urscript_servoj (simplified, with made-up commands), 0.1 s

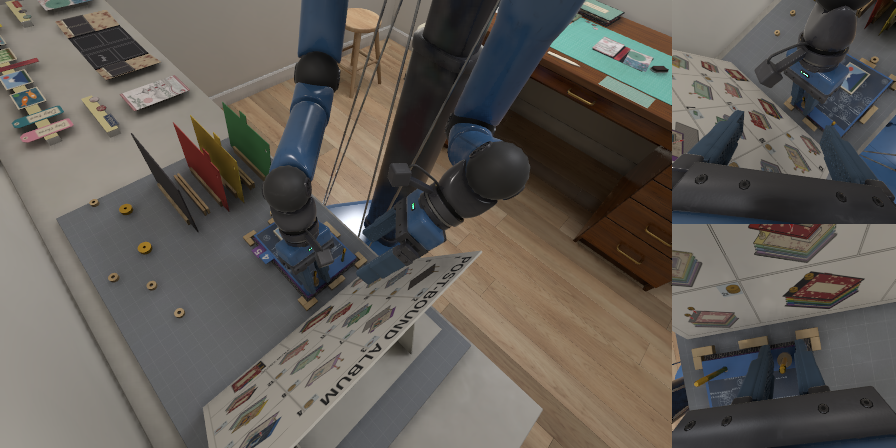R joints -41 22 75 17 -82 130, 450 186 48, 0 37 -93, 100 0 0, 28. L joints 29 -16 140 34 -99 104, 398 254 198, 56 -32 -76, -76 -57 -32, 94. Torso joints 717. Base. Camera 651 390 670, -43 -37 -82, -74 67 8
right: servoj([-0.7100, 0.3758, 1.3051, 0.2901, -1.4277, 2.2706])
right: rq_move(179)
left: servoj([0.5145, -0.2735, 2.4383, 0.5928, -1.7242, 1.8166])
left: rq_move(1)
set_torso([0.717])
set_base([0.000, 0.000, 0.0000])

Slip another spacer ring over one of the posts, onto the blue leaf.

right: servoj([-0.7101, 0.3785, 1.3823, 0.2876, -1.5039, 2.2935])
set_base([0.000, 0.000, -0.0001])
